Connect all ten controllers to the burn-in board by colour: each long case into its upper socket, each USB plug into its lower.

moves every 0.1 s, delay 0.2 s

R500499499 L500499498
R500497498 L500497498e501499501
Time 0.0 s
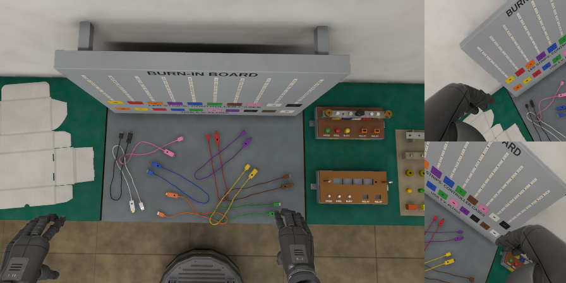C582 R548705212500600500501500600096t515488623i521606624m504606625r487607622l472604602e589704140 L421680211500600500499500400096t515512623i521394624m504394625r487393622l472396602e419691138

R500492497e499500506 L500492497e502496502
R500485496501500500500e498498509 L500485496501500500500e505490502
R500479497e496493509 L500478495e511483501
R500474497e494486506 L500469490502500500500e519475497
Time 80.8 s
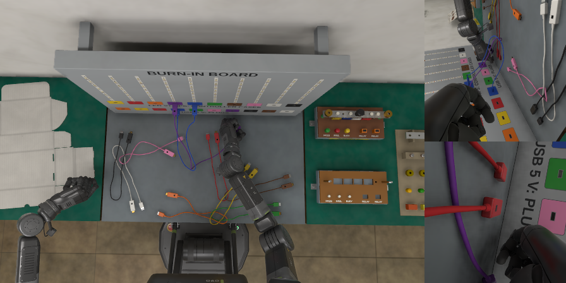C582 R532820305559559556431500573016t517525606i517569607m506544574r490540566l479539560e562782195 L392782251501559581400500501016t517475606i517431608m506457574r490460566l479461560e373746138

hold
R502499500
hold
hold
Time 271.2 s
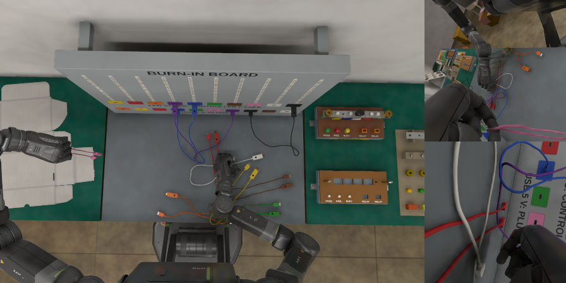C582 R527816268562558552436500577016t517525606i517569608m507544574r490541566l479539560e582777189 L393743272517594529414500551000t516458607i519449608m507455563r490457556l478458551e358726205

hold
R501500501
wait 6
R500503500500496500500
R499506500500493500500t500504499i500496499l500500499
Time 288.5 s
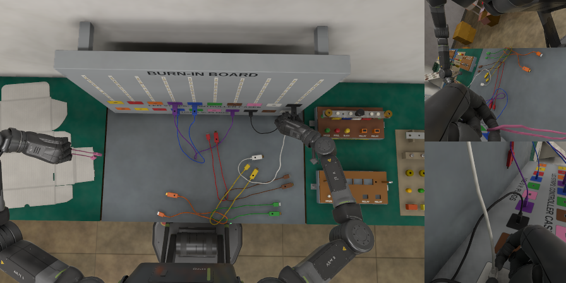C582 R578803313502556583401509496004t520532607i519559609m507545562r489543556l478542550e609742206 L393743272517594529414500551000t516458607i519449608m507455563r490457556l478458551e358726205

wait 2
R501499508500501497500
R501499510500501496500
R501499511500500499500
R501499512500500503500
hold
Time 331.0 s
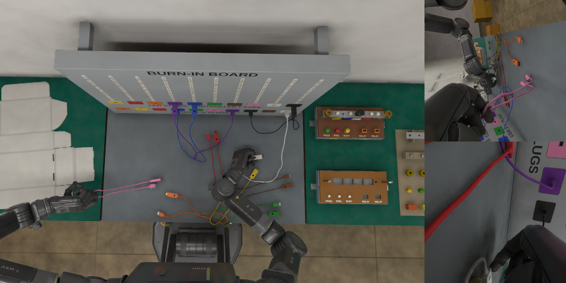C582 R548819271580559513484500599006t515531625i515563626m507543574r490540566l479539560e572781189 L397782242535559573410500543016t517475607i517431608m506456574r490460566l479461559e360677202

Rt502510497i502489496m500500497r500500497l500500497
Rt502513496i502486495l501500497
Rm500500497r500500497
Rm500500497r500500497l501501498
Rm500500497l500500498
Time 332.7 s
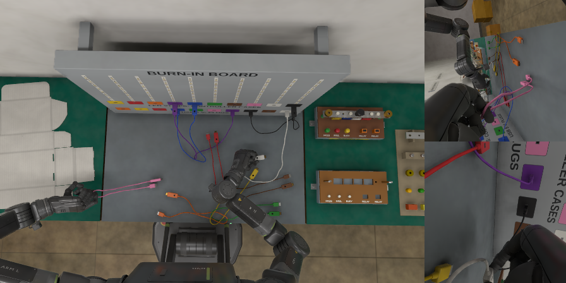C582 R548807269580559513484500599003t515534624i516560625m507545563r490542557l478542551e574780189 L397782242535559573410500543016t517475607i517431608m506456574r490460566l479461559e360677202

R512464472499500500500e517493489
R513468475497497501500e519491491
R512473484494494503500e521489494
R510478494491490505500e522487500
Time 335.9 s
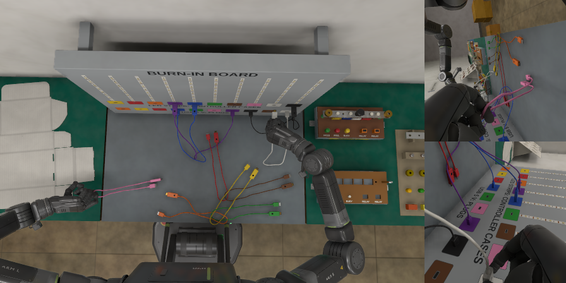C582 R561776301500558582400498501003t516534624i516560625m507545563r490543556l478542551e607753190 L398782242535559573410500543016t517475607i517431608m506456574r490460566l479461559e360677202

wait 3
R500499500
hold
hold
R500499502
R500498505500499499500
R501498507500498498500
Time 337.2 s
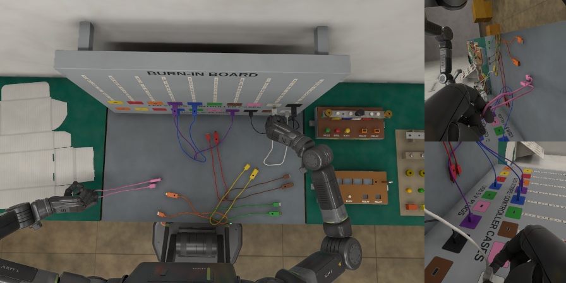C582 R561776304499558581400500499003t516534624i516560625m507545563r490543556l478542551e606754193 L398782242535559573410500543016t517475607i517431608m506456574r490460566l479461559e360677202

R500499503500499494500
R500499503500498491500
R500500504500498491500
R502500504500498499500t503531486i506468484
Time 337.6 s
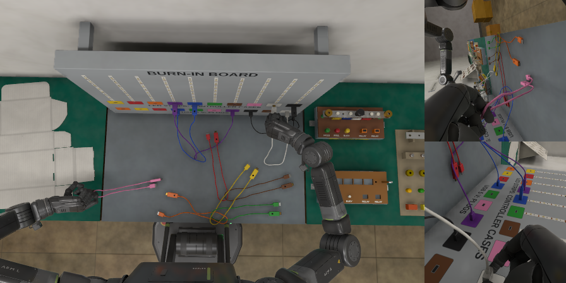C582 R561776305500558581400504498003t517534624i516560625m507545563r490543556l478542551e605754196 L398782242535559573410500543016t517475607i517431608m506456574r490460566l479461559e360677202

R503499504500499506500
R503500504500499503500
R501500505501499497500
R501500506501500499500
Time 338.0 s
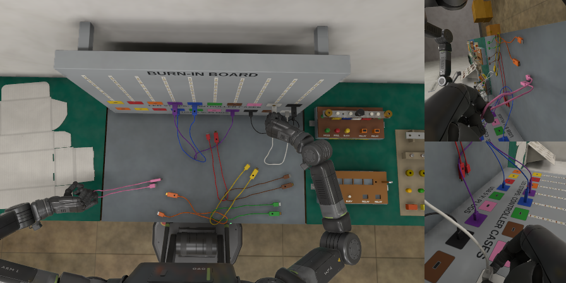C582 R561776306500558581400507495003t518534624i516560625m507545563r490543556l478542551e605753197 L397782242535559573410500543016t517475607i517431608m506456574r490460566l479461559e360677202

R502500507500500505500t501531486
R502500507500500504500
R502500506500500499500
hold
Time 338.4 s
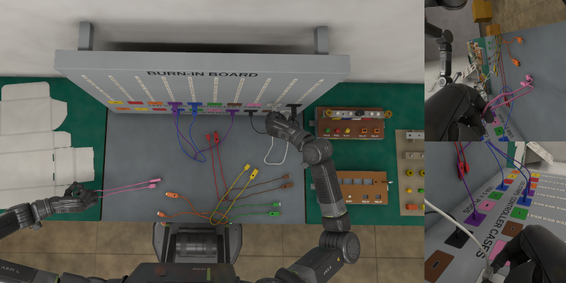C582 R561776307498558581400505494003t518534624i516560625m507545563r490543556l478542551e604754198 L397782242535559573410500543016t517475607i517431608m506456574r490460566l479461559e360677202

hold
hold
R501500501501503504500
R500499498501505507500
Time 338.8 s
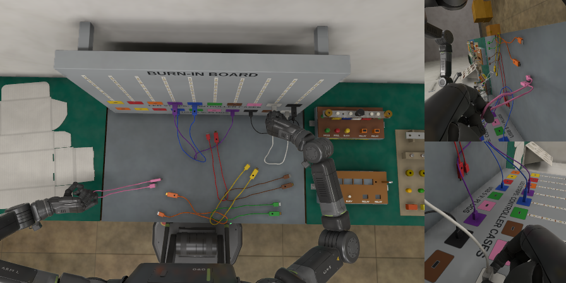C582 R561776307499558581400507494003t518534624i516560625m507545563r490543556l478542551e604753199 L397782242535559573410500543016t517475607i517431608m506456574r490460566l479461559e360677202

R500499499500504506500t500530486
R500499501500502503500
hold
hold
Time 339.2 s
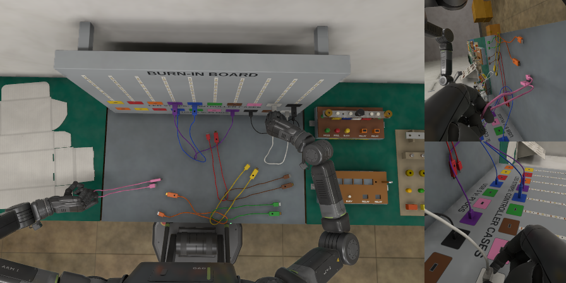C582 R561776307499558581400501498003t516534624i516560625m507545563r490543556l478542551e604754197 L398782242535559573410500543016t517475607i517431608m506456574r490460566l479461559e360677202

hold
hold
Rt501516495i503483494 L503507500499496501500t499506500i499494500
Rt500501500i500499500 L505515500497491502500t499511502i499489502
Rt500499500i500501500 L507521499495486502500t497514509i498485510
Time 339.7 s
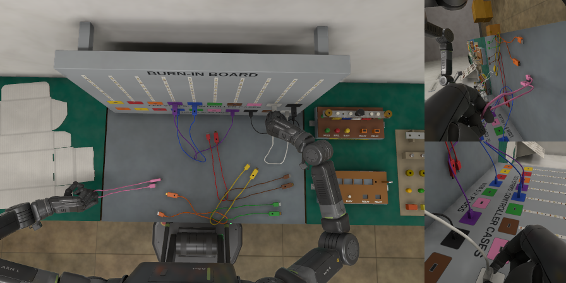C582 R561776307499558582400501498003t516534624i516560625m507545563r490543556l478542551e604754196 L398782242534559573409500543017t517475607i517431608m506456574r490460566l479461559e360677202

R500499500t500499500i500501500 L506521500494484502500t499514515i499488515
R500494493t500499499i500502499 L507520500494483501500t500510513
R501488483t500498500i500502500 L506519500494482501500i500497506
R506484473t499493500i499507500m500498503r500500503l501498502 L506518499493482501500i500498502
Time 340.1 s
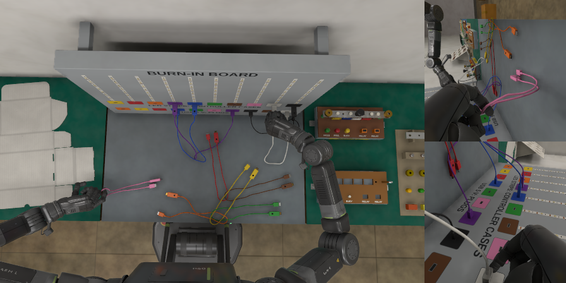C582 R561776307499558582400501498007t516531624i516562626m507545563r490543556l478542551e604754196 L399790242519564574403500525042t515492619i515414621m506456574r490460566l479461559e357682198

R512484467t499494500i499506500m500497505r500499504l500499503 L506517498493482501500
R524488464m499499507r500497505l501498505 L506516499493482501500i500499500
R534494464i500501500m499500506r500498505l500499504 L506517500493482500500t500501500
R543501468m500501504r500500504 L506518500493482499500
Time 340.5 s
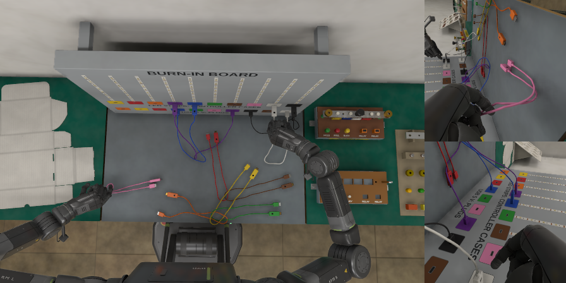C582 R565770294499558582400501499015t515525624i515569625m507542568r490541560l478540554e612747185 L401799242498572570400500497046t515495623i515411624m506456574r490460566l479461559e351693187

R546506472499501500500m500501504r500501503l500500502 L506518500493482499500
R549509473m500500502r500500502 L507520500493482499500
R548510473m500500502r500500502l500500502 L506520500494484499500
R542513468e493508466 L505521499495486498500
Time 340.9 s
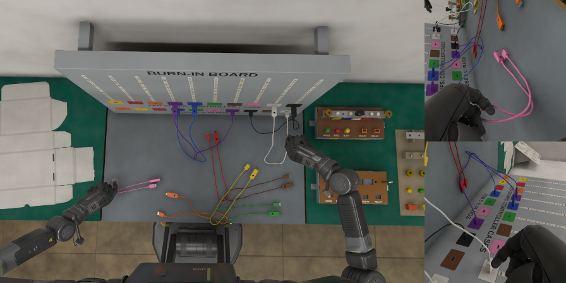C582 R580771283500558581400500499016t515525624i515569625m506543573r490541564l478540557e616742173 L403806241485577561403500476047t515496623i515411624m506456574r490460566l479461559e349703180

R533516462499501500500m500501501r500500501e490510463 L504518500496489499500
R516518458l501500501e486512460 L503511500
R500519459e483512461 L501503500499498500500
R489517464499501500500e482510464 L500494499
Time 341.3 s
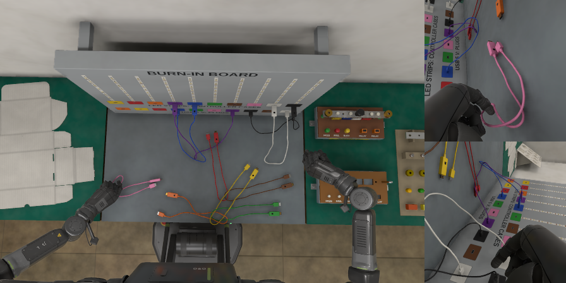C582 R595776270500558581400500500016t515525624i515569625m506543574r490541566l478540559e614744160 L405813241477582553409500460047t515496623i515411624m506456574r490460566l479461559e349717173

R487513473e485507471 L501488497499499500500
R491508485e491504484 L502483498500497500500
L503480501500493500500
L502479506500488500500
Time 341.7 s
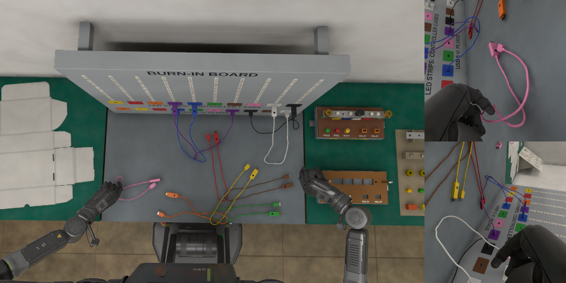C582 R592781257501559581400500501016t515525624i515569625m506544574r490541566l479540560e608748146 L405811240476582552409500458047t515496623i515411624m506456574r490460566l479461559e349716173

L501480510500484500500
L500483512500482500500
L500484514500481500500
R499499501 L499485515500481500500
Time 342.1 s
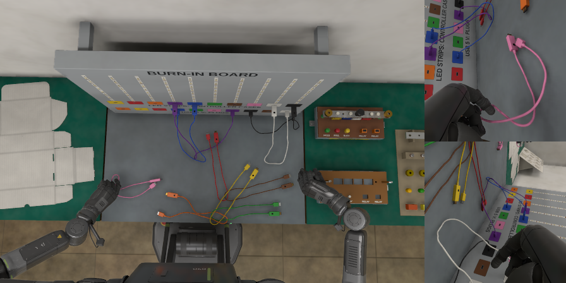C582 R592782256501559581400500501016t515525624i515569625m506544574r490541566l479540560e607749144 L405803242468582548417500444047t515496623i515411624m506456574r490460566l479461559e349712176

L499486517500481500500
L498488517500484500500
L499489517500487500500
L499492511500492500500
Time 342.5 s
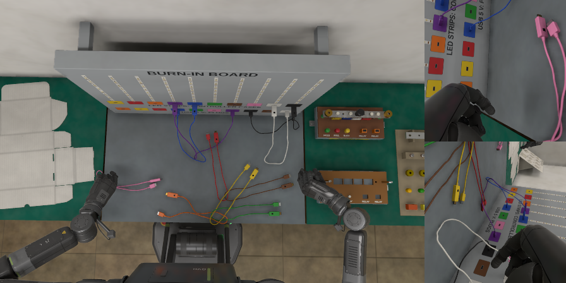C582 R591782256501559581400500501016t515525624i515569625m506544574r490541566l479540560e607749144 L405798247457582538434500424047t515496623i515411624m506456574r490460566l479461559e350720173

L500496505
hold
hold
hold
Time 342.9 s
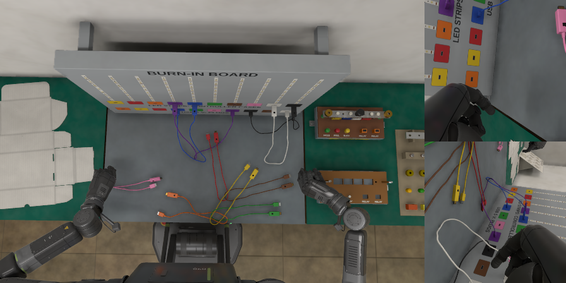C582 R591782256501559581400500501016t515525624i515569625m506544574r490541566l479540560e607749144 L404795250453582533442500419047t515496623i515411624m506456574r490460566l479461559e351728173

hold
R499500502 L499501502
R499501502
L499501502
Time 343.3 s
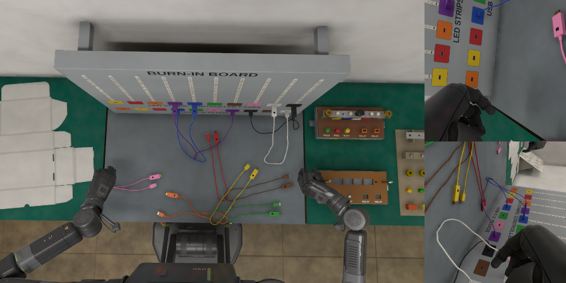C582 R591782256501559581400500501016t515525624i515569625m506544574r490541566l479540560e607749144 L404795250453582533442500419047t515496623i515411624m506456574r490460566l479461559e351728173

hold
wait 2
B497500500
B486500500
B472499499
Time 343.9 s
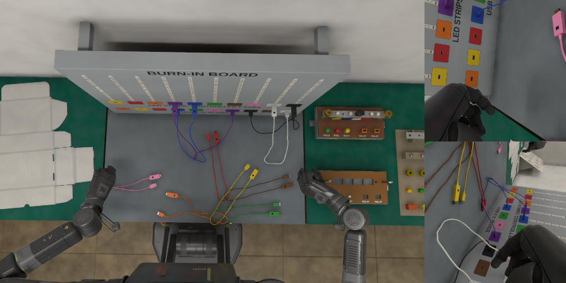C582 R591782256501559581400500501016t515525624i515569625m506544574r490541566l479540560e607749144 L404795250453582533442500419047t515496623i515411624m506456574r490460566l479461559e351728173

B461498499
B457498499
L500498497 B458498499
B467499499
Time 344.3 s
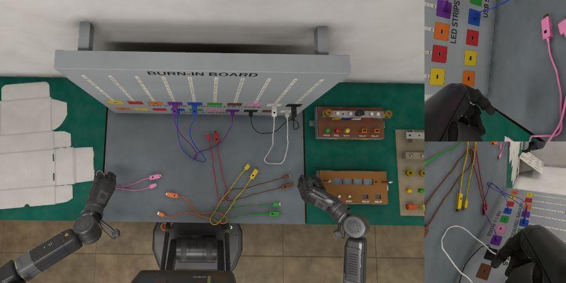C582 R592783248501559580400500501016t515525624i515569625m506544574r490541566l479540560e607749134 L404796242454582533442500419047t515496623i515411624m506456574r490460566l479461559e352728163

B481499500
hold
hold
hold
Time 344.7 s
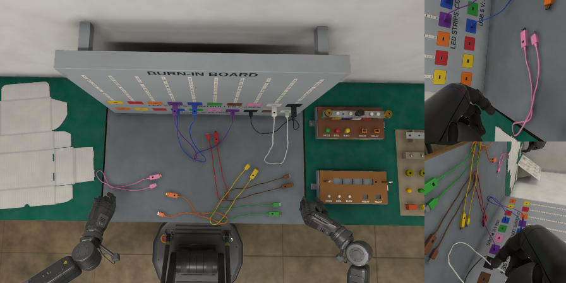C582 R592782230501558581400500501016t515525624i515569625m506544574r490541566l479540560e608749121 L405795225454582534441501419047t515496623i515411624m506456574r490460566l479461559e352728149

hold
hold
hold
hold
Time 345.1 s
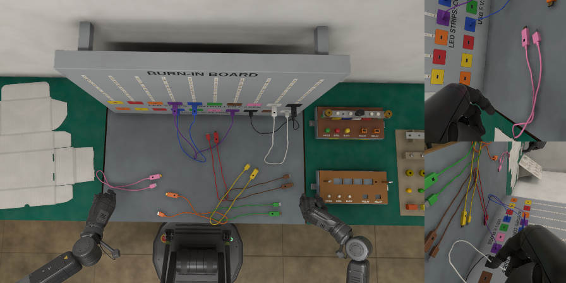C582 R592782234501559581400500501016t515525624i515569625m506544574r490541566l479540560e608749121 L405796228454582533442500419047t515496623i515411624m506456574r490460566l479461559e352728150

hold
hold
hold
R500499501
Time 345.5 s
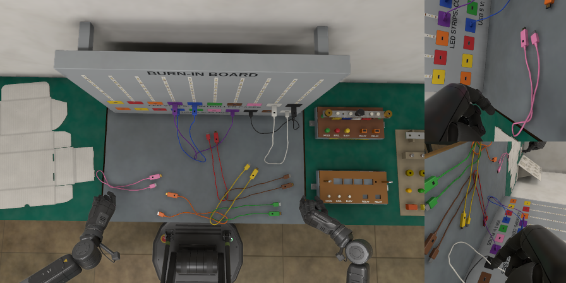C582 R592782232501559581400500501016t515525624i515569625m506544574r490541566l479540560e608749120 L405795227454582534442500419047t515496623i515411624m506456574r490460566l479461559e352728149

Rt500499501i500501501
Rt499491502i499510502
Rt500479502i500522501
R500500501t500470499i500530498
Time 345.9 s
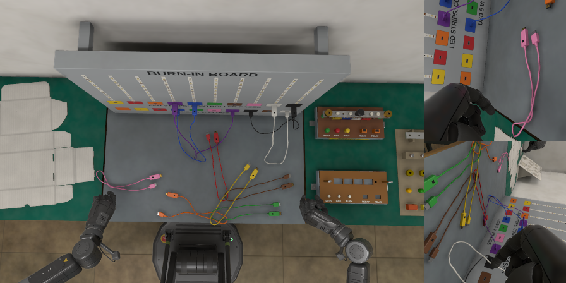C582 R592782232501559581400500501017t515524624i515570626m506544574r490541566l479540560e608749120 L405795227454582534442500419047t515496623i515411624m506456574r490460566l479461559e352728149

Rt501473497i501524497
Rt500483497i500514497
Ri500505498
hold
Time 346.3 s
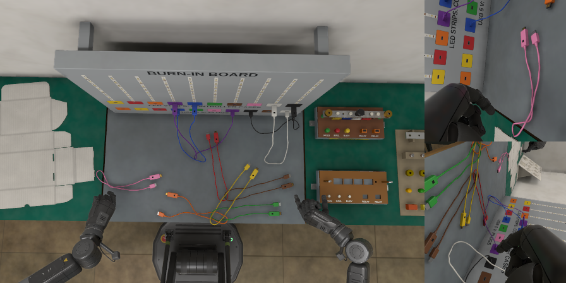C582 R592782232501559581400500501065t515492624i515602625m506544574r490541566l479540560e608749120 L405795227454582534442500419047t515496623i515411624m506456574r490460566l479461559e352728149

hold
hold
hold
R490502506t500503501i500490502 Lt500498498i500503495
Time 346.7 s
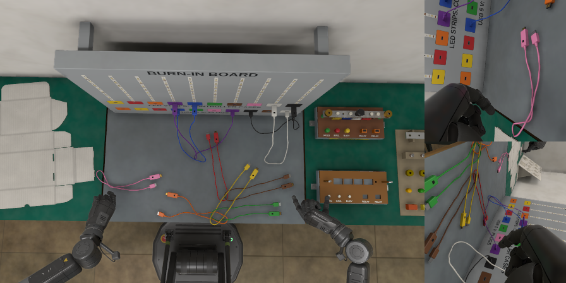C582 R592782232501559581400500501071t515488623i515605623m506544574r490541566l479540560e608749120 L405795227454582534442500419047t515496623i515411624m506456574r490460566l479461559e352728149

R480505512t500508501i500484501 Lt500494492i500509486
R468508519t500511501i500483495 Lt500489484i501511485
R463510522t500512500i500487488 Lt501489486i502510490
R460510524499498500500t500510497i501488484e509500527 Lt501489491i502510496
R460510523497496500500t500511491i501490489 Lt501492498i501505500
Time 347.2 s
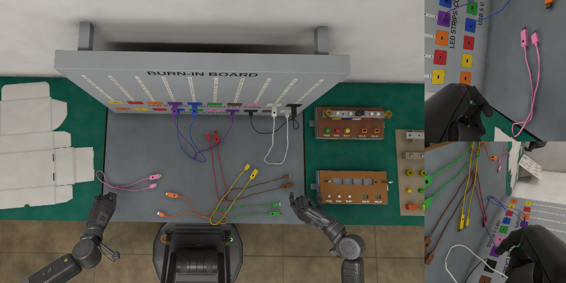C582 R586784236501559581400500501055t515496624i515589624m506544574r490541566l479540560e608750124 L405795227454582534442500419035t516489615i515421611m506456574r490460566l479461559e352728149

R462509523493493500500t501512483i502490494 Lt500494498i500505498m500500499r500500499
R464509521490490500500t501509486i501492499 Lt500501500i500502500m501500500r499500500
R464510522486492499500t501510491 Lt500499500r499500500
R464512521483497499500t501510497 Lm500500501r500500501
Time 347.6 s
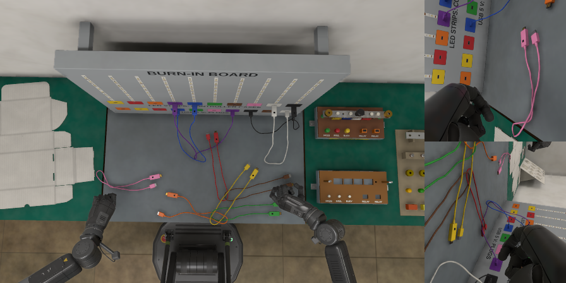C582 R570788245497562578400500496032t516511615i516574608m506544574r490541566l479540560e612750136 L405795227454582534442500419020t517477607i517429608m506456574r490460566l479461559e352728150

R469512519484506499500t500503499i501495498m500500499r500500499l500500499 Lt500498499i500503499r501500500
R475513515486513500500i500500499m499500500r500499500l500499500 Lt500492497i501508496m500500498r501500498l500499498
R481513510489517500500t500501500i500501500m500500501 Lt500499500i500499500m500501500r500500499l500500501
R486513508491519501500m500500501 Lm500500501r500500501l500500501
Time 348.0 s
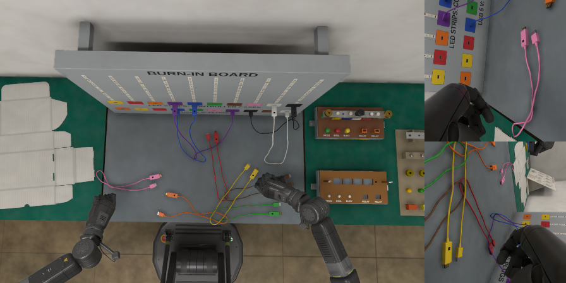C582 R556794252495577564400500492018t517522607i517568607m506544574r490541566l479540559e611752155 L405795227454582533442500419018t517476607i517432608m506456574r490460566l479461559e352728149

R490514506493520501500t500502499i500498500 Lm500500501r500500501
R492515505494520502500t500508497i501492497m500500497r500501498l500501498
R493517504494520502500t501502500i500501500m500500499r500501500l500501500
R494517503494520502500m500500501e477524497
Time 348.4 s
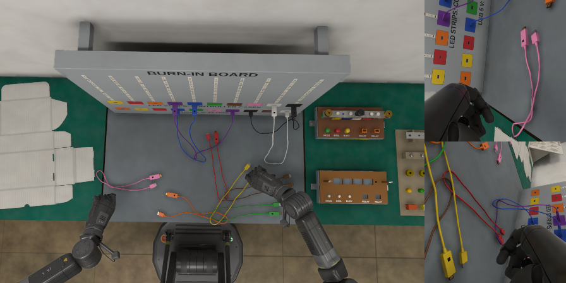C582 R551799255509585552401500517018t517523606i517568607m506544575r490540566l479539560e606758161 L405795227454582533442500419016t517475606i517431608m506457574r490460566l478461560e352728150

R496518502495520502500m500500502r500500501l500500501
R498519501496518502500m500500501
R500520501497513502500
R500521501498509501500
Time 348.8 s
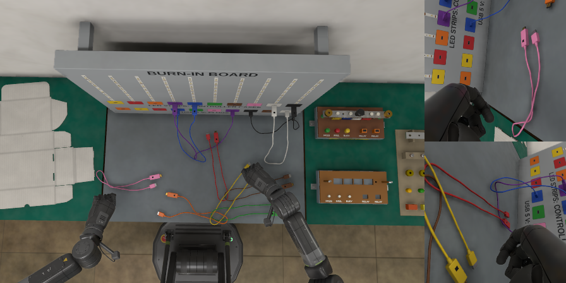C582 R549806256519589541409500543016t518525606i517569607m506544574r490541566l479540559e597767160 L405795227454582533442500419017t517475606i517431608m506457574r490460566l478461560e352728149

R500521500
R500519500
R501512501500500500500
hold
